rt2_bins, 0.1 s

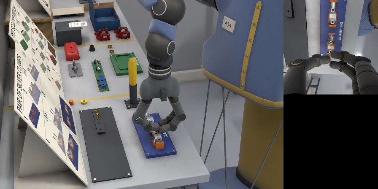R 595 116 77, 0 0 -100, -91 42 0, 0, tips 0 -12 158, 15 8 160, -15 7 159. Base. Camera 1287 977 813, -52 -70 -49, -80 60 -2

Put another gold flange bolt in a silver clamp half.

0 128 128 127 128 128 128 255 128 128 128 128 128 128 128 128 128 128 128 128
